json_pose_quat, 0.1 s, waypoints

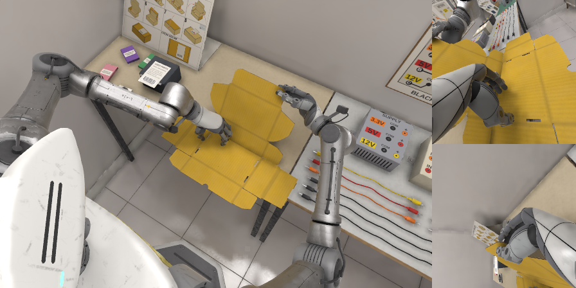R 722 -45 1011, -15 97 17, 86 22 -46, 11, tips 16 37 133, 24 65 135, 6 65 135, -11 66 132. L 542 99 838, 1 -1 -100, -43 90 -1, 55, tips 13 -15 134, 25 -87 136, 6 -87 136, -11 -88 131. Base. Camera 122 -209 1751, 40 28 -88, 55 -84 -2
{"right": {"position": [0.722, -0.045, 1.011], "rotation": [0.686, -0.524, -0.372, -0.342], "gripper": 0.011, "thumb": [0.016, 0.037, 0.133], "index": [0.024, 0.065, 0.135], "middle": [0.006, 0.065, 0.135], "ring": [-0.011, 0.066, 0.132]}, "left": {"position": [0.542, 0.099, 0.838], "rotation": [0.002, -0.218, 0.976, -0.006], "gripper": 0.055, "thumb": [0.013, -0.015, 0.134], "index": [0.025, -0.087, 0.136], "middle": [0.006, -0.087, 0.136], "ring": [-0.011, -0.088, 0.131]}, "base": [0.000, 0.000, 0.000]}

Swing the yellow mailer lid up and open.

{"right": {"position": [0.722, -0.045, 1.010], "rotation": [0.685, -0.520, -0.374, -0.347], "gripper": 0.010, "thumb": [0.016, 0.034, 0.134], "index": [0.024, 0.066, 0.135], "middle": [0.006, 0.066, 0.135]}, "left": {"position": [0.545, 0.091, 0.836], "rotation": [0.001, -0.170, 0.985, -0.006], "gripper": 0.054, "ring": [-0.011, -0.087, 0.131]}, "base": [0.000, -0.001, 0.000]}
